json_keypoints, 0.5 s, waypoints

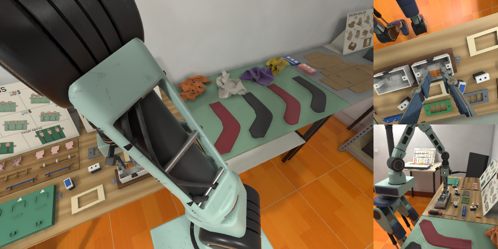R 372 200 89, 1 1 -100, -2 100 1, 29. Base. Camera -8 105 688, 60 -25 -76, -38 -93 0
{"arm": {"points": [370.4, 198.9, 208.7, 372.0, 175.9, 88.5, 371.0, 224.6, 89.0]}, "base": [0.0, 0.0, 0.000]}

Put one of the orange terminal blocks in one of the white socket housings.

{"arm": {"points": [369.5, 191.8, 173.2, 370.5, 182.0, 53.2, 370.0, 202.1, 53.2]}, "base": [-0.1, 0.0, 0.000]}
